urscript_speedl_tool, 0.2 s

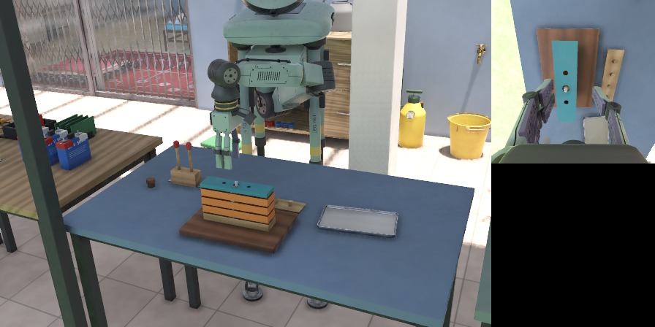R -80 610 1381, 0 100 0, 42 0 91, 64. Base. Camera 826, -2 42 91, 100 6 0

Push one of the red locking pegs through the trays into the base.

speedl(in_tool([0.180, 0.135, -0.050, 0.00, 0.00, 0.00]), a=5)
rq_move(119)
set_base([0.000, 0.000, 0.00])
